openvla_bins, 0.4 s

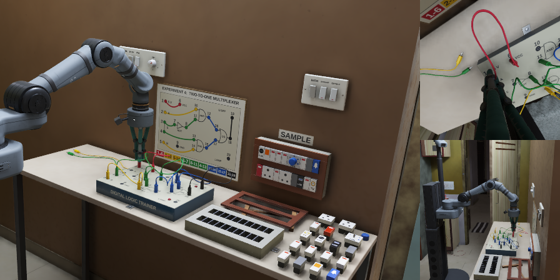R -278 71 1792, -6 95 30, 94 15 -29, 6. Base. Camera 682, 7 -96 -28

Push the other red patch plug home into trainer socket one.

129 111 123 128 128 128 44 128 128 128
